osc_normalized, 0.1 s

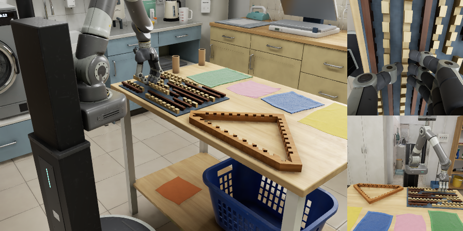R 514 196 56, 8 -1 -100, 98 -16 7, 8, tips 0 -16 175, 30 15 178, 0 15 178, -30 15 178. Base. Camera -572 -1050 612, 65 64 -42, 70 -72 -2

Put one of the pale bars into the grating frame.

[-0.007, -0.094, 0.047, 0.000, -0.002, -0.068, 1.00, 0.000, 0.000, 0.000, 0.000, 0.000, 0.000, 0.000, 0.000, 0.000, 0.000, 0.000, 0.000, 0.000, 0.000, 0.000]
